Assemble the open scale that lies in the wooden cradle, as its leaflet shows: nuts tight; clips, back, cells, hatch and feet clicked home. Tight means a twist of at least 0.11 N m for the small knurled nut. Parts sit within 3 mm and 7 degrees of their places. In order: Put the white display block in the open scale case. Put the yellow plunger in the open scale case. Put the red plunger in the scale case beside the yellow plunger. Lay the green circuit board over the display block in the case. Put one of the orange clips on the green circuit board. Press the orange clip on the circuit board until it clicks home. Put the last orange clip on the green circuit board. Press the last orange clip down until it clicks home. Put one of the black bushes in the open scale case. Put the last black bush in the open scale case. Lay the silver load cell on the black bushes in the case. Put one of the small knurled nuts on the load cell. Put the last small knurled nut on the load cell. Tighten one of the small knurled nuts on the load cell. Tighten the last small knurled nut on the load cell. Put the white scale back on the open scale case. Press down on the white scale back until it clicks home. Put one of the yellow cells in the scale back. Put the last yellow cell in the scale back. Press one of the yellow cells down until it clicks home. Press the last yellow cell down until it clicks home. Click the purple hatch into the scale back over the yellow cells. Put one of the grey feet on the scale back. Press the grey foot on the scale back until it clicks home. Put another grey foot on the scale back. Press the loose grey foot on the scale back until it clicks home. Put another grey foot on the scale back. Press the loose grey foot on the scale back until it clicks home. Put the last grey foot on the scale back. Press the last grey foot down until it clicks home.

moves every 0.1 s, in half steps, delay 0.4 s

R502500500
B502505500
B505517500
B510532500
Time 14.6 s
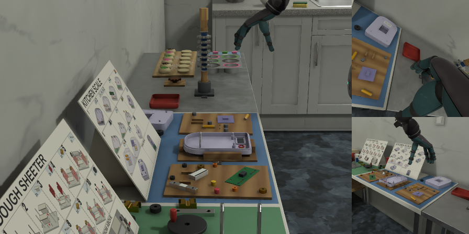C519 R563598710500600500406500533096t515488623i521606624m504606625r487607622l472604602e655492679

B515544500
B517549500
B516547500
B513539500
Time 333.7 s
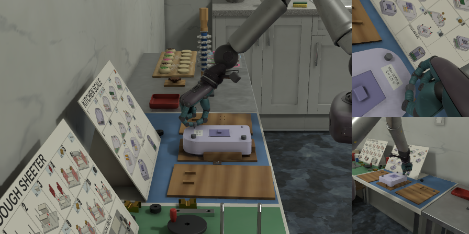C519 R510645644496600498411495455003t518533606i519559608m507544565r490543557l478541552e597537685

R502506500
hold
R502502500
hold
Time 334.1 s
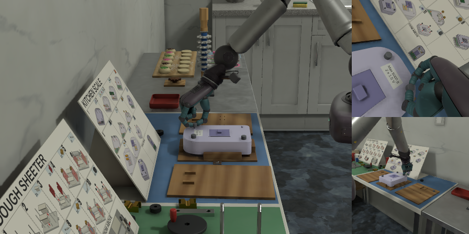C519 R510646645496600498410496456003t518533606i519559608m507544565r490543557l478541552e597537684

Rt501503499i500496498
hold
hold
hold
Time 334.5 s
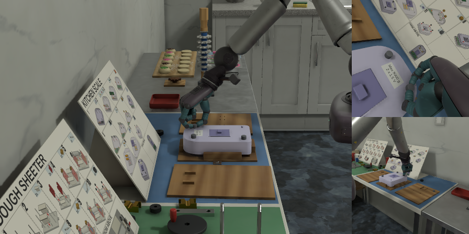C519 R510647645496600498410495456003t518533606i519559608m507544565r490543557l478541552e597538685

hold
R504500501
hold
hold
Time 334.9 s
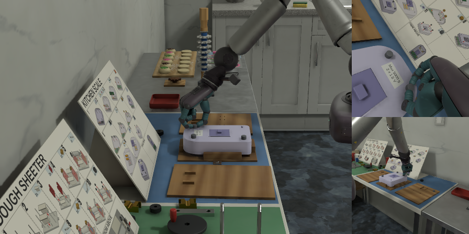C519 R510647645496600498410496456003t518533606i518559608m507544565r490543557l478541552e596538685

Rt501502499
R502498500t500501500i500499500
Rt500499500i500501500
Rt500496501i500503500
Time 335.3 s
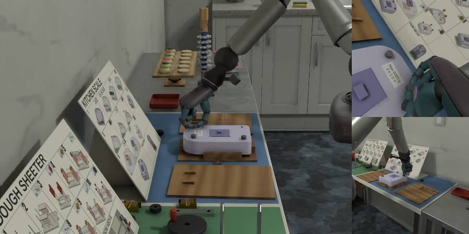C519 R510647645496600498410496456003t518533606i518559608m507544565r490543557l478541552e596538685

R502498500t500494501i500505500
Rt499495500i499506499m500499504r500500503l500499503
Rt499498499i499504500m500500506r500500504l500499504
Rm500500506r500499504l500499502
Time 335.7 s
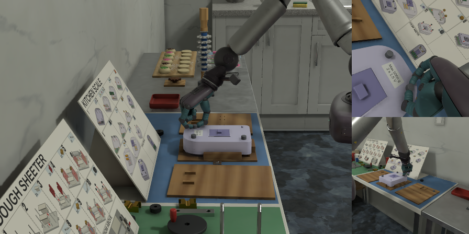C519 R510647645496600498410496456005t518532607i518560608m507544565r490543557l478541552e596538685

Rm499500505r500498506l500500502
R502498500t500501500r500498504
R502496500m500500502r500499503
R502488500l501500502
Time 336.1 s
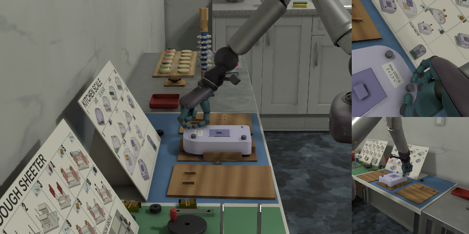C519 R510647645496600498410496456013t518527606i517566608m507544570r490542560l478540555e597538685

R502482500m500500501r500500501
R500478498
R495478495l500500501
R483482489503498496500
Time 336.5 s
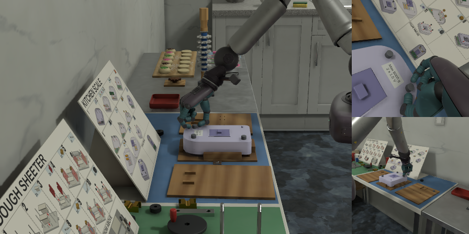C519 R510647645496600498410496456012t518528606i517566608m506543573r490540565l478540557e597538685

R474490486503498492500
R476498488503498492500l500499501
R487504492
R498510498
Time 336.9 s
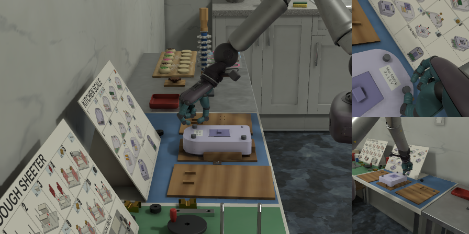C519 R509644644496600498410496456012t518528606i517566608m506543574r490540566l479540559e598536684

R502512500
R502516500
R502518500
R502520500
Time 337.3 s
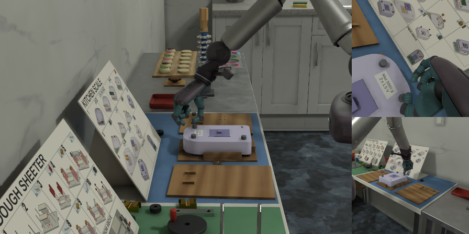C519 R506644643500600500411500455012t518528606i517566608m506543574r490540566l478539560e594537681

R502526500
R502530500t500498503
R500534498t500498503
R500534498t500497505
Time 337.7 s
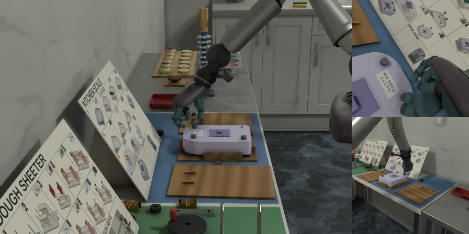C519 R506645643500600500411500455011t517529605i517566608m506543574r490540566l478539560e593537681

R500528498
R500508498t500496508
R500486498t500495508
R500470498t500495508
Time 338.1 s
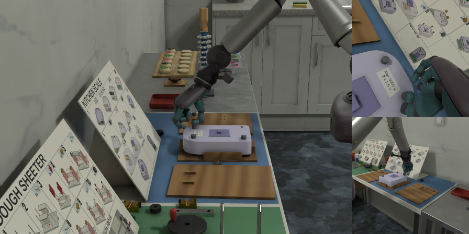C519 R506646643500600500411500455010t517530602i517566608m506543574r490540566l478539560e592538681

R502460500t500495506
R504464501t500497502
R504476501t500501498
Rt500503496
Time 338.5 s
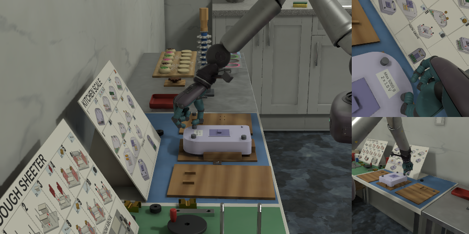C519 R506645643500600500411501455011t517529607i517566608m506543574r490540566l478539560e593538681

hold
hold
R501498516500502500500i500501500
R505498533
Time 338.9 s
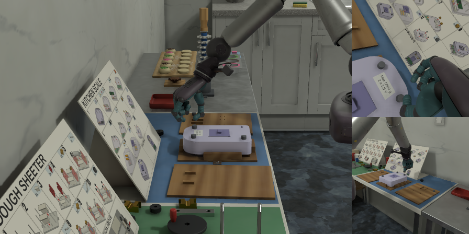C519 R506640643500600500411500455014t517525609i517566608m506543574r490540566l478539560e596535681

R506498564500504500500t500499500
R509500586500504500500
R511500609500504500500e542532567
R511500621500506500500e547538572
R512498629500506500500e548540568
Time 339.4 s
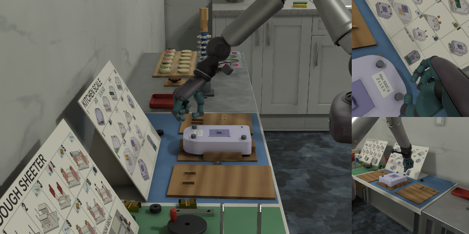C519 R506640645500600500410500456012t517528607i517567608m506543574r490540566l478539560e597536682

R511498631500506500500e547540562
R511498633500506500500e543542558
R511500631500506500500
R513502632500506500500
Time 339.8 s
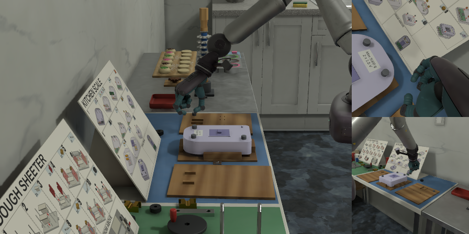C519 R507640661500600500409500458014t517527607i517567608m506543574r490540566l478539560e603540692

R512506629500506500500
R511520621500506500500
R511538609500506498500
R509560582
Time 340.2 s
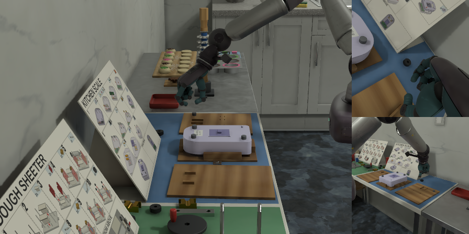C519 R509640683500600500408500461014t517527607i517567608m506543574r490540566l478539560e611547702

R507572558
R503568531502502500500
R502554514
R502532502
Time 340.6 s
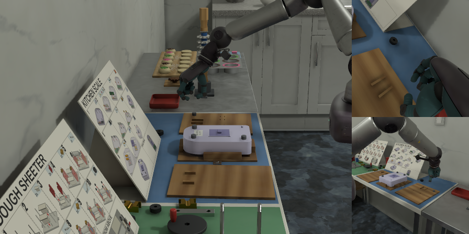C519 R510643704500600499407500464014t517527607i517567608m506543574r490540566l478539560e615555709

hold
hold
hold
hold
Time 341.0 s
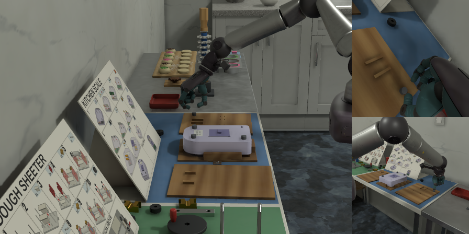C519 R511654712501600500406501466014t517527607i517567608m506543574r490540566l478539560e614563713

hold
hold
R500498498
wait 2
R500508498500500502500
R500520498
R502524498500498502500
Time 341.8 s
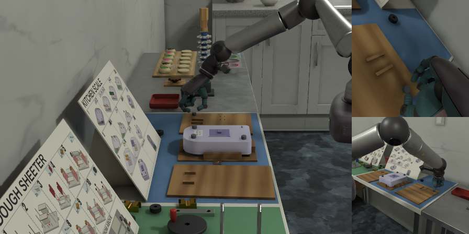C519 R511656712501600500406501466014t517527607i517567608m506543574r490540566l478539560e613564713

R502520498
hold
hold
hold
Rt501505500i501495500
